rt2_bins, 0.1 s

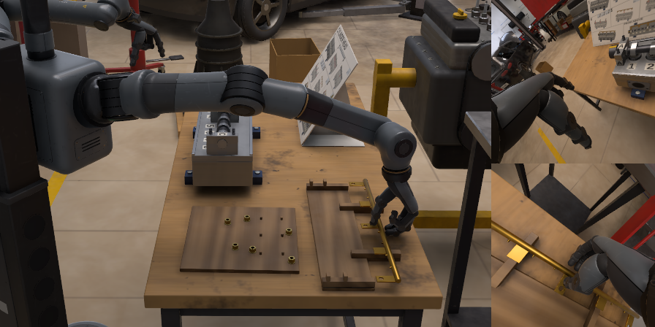R 384 -743 30, -28 42 -87, 48 -72 -50, 24, tips 17 26 124, 25 67 124, 6 67 125, -13 40 67. L 540 139 234, 0 0 -100, -100 0 0, 70, tips 17 13 122, 29 -105 124, 6 -43 74, -13 -40 66. Base. Camera -900 -1262 865, 73 52 -45, 58 -81 0

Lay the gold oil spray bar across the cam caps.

0 128 128 128 128 128 128 216 128 130 128 128 126 128 128 126 128 128 128 128 128 128 128 128 128 128 68 128 128 128 128 128 128 128 128 128 128 128 128 128 128 128
